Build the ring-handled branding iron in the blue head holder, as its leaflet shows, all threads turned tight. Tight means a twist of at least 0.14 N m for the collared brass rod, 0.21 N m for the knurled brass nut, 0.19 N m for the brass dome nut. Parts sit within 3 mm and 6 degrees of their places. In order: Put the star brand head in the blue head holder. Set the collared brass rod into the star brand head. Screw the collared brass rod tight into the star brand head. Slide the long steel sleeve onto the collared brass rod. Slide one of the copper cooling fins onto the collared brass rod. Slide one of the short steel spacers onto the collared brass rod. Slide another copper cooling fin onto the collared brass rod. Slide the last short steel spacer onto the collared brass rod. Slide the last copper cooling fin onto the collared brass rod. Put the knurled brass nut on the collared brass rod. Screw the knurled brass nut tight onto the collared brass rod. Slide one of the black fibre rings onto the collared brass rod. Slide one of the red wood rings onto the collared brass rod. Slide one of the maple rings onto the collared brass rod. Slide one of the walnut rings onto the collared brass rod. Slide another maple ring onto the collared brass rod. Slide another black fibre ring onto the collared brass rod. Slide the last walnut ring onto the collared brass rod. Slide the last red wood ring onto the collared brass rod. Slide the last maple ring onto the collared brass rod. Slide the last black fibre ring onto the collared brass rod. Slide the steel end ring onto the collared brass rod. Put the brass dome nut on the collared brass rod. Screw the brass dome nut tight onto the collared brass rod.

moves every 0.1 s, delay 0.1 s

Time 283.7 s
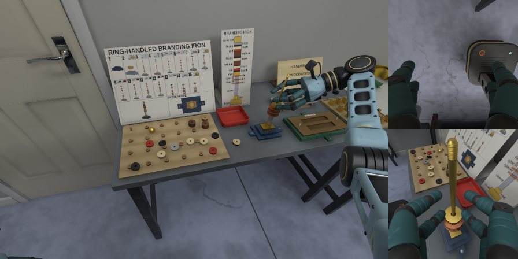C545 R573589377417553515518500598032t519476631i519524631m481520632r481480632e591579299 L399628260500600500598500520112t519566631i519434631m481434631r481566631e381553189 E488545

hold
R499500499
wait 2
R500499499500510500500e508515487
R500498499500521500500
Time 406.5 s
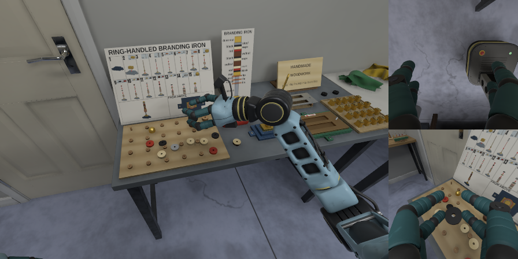C545 R502580351419540543548502588024t519479631i519520631m481521631r481479631e587603282 L399628260500600500598500520112t519566631i519434631m481434631r481566631e381553189 E488545

R557473521498515496500m500495498
R558473521498515496500
R558473521498515496500
R558473521498515496500m500496499
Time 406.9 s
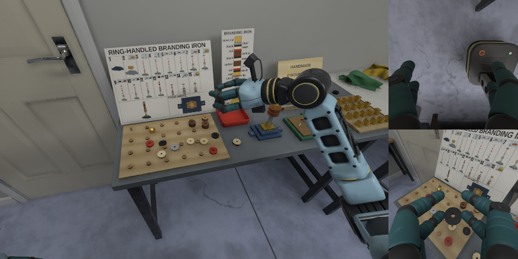C545 R521571358429545555562502578024t519479631i519520631m481520631r481478630e594598282 L399628260500600500598500520112t519566631i519434631m481434631r481566631e381553189 E488545

R558472520498515497500
R558473520498515497500r500505500
R557473520498516496500
R557473520498517496500
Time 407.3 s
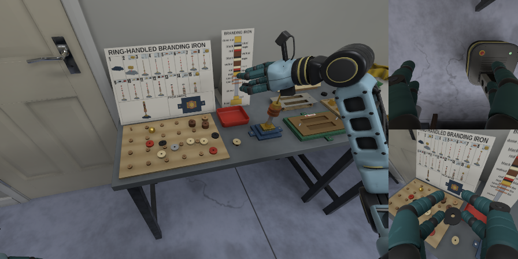C545 R541562365441549565575502566024t519479631i519520631m481520631r481478631e600590284 L399628260500600500598500520112t519566631i519434631m481434631r481566631e381553189 E488545

R555476520499515496500m500496500
R551482518499511498500
R546489516r500505499
R540496514500503499500
